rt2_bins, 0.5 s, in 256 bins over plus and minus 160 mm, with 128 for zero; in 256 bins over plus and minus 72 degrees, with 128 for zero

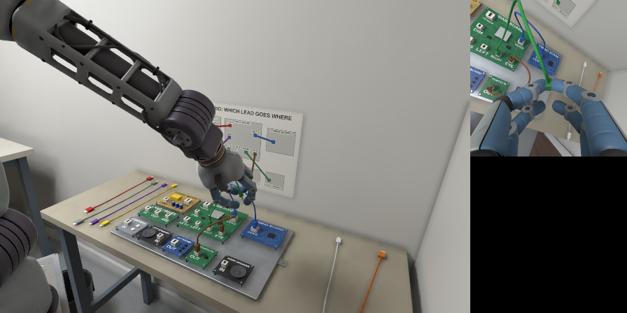R 783 -153 225, 57 13 -81, 69 -61 40, 2, tips 18 -9 146, 18 9 146, -18 13 146, -18 -13 146. Base. Camera 435 -581 531, 57 74 -35, 80 -60 3

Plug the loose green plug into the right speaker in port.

0 78 125 55 162 131 92 255 128 128 128 128 128 128 128 128 128 128 128 128 128 128 128
